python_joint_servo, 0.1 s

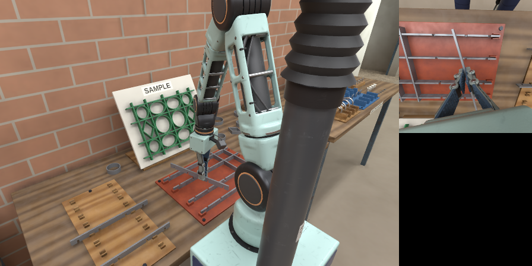R joints 8 17 -13 133 9 30 -44, 353 -110 76, 1 1 -100, -28 96 1, 5. Torso joints 382. Base. Camera -186 391 650, 66 -59 -48, -67 -75 0
arm.servo_j([0.138, 0.294, -0.218, 2.329, 0.152, 0.526, -0.760])
arm.gripper.move(0.005)
torso.move(0.382)
base.move(0.000, 0.000, 0.000)

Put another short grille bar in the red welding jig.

arm.servo_j([0.197, 0.348, -0.318, 2.273, 0.217, 0.542, -0.763])
arm.gripper.move(0.000)
torso.move(0.383)
